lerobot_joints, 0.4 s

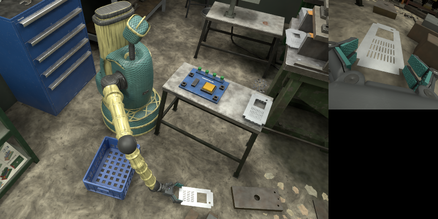R joints 94 25 16 83 112 -48 3, 876 -213 31, 70 61 -37, 66 -75 0, 112. Torso joints 20. Base. Camera 1190 -820 1762, -44 47 -76, 68 73 6
{"j1.pos": 93.5, "j2.pos": 24.9, "j3.pos": 16.0, "j4.pos": 83.1, "j5.pos": 111.9, "j6.pos": -48.2, "j7.pos": 2.9, "grip.pos": 100, "t1.pos": 20.0, "forward.pos": 0.0, "left.pos": 0.0, "turn_left.pos": 0.0}

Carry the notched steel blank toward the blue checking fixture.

{"j1.pos": 92.6, "j2.pos": 24.8, "j3.pos": 16.2, "j4.pos": 82.3, "j5.pos": 111.8, "j6.pos": -48.4, "j7.pos": 2.9, "grip.pos": 100, "t1.pos": 20.0, "forward.pos": 0.1, "left.pos": 0.0, "turn_left.pos": 0.0}
